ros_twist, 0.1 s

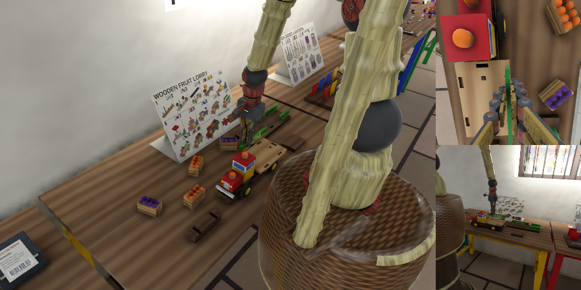R 484 -80 138, 1 -1 -100, 96 28 1, 6. Base. Camera -237 570 871, 64 -46 -62, -55 -83 4

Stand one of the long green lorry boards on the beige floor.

twist: {linear: {x: -0.003, y: 0.006, z: -0.020}, angular: {x: 0.00, y: 0.00, z: 0.00}}
gripper: {position: 0.000}
cmd_vel: {linear: {x: 0.000, y: 0.000}, angular: {z: 0.00}}
